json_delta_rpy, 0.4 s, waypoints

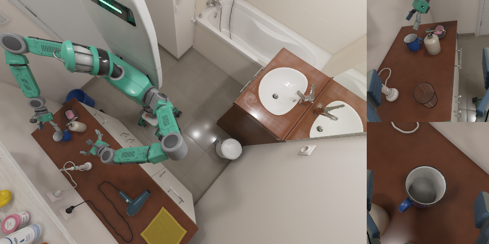R 634 -301 1057, 67 39 -63, 49 -87 -2, 116. L 453 116 1240, 17 -92 -35, -99 -16 -6, 116. Base. Camera 177 605 1994, -17 -14 -98, -58 81 -2

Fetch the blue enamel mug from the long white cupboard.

{"right": {"position": {"x": 24.1, "y": 10.8, "z": -33.6}, "rotation": {"roll": -5.9, "pitch": 7.7, "yaw": -5.4}}, "left": {"position": {"x": 0.3, "y": 2.2, "z": -0.2}, "rotation": {"roll": -0.1, "pitch": -0.1, "yaw": 0.0}}}
